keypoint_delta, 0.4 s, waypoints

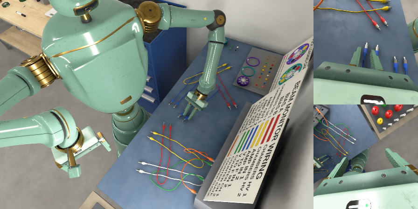R -273 587 216, 0 100 0, -83 0 -55, 110. L 59 968 574, -50 75 -43, -64 1 77, 28. Base. Camera 993, -9 82 56, 99 11 0

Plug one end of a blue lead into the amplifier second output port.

R500500500 L492511493499500500500500500
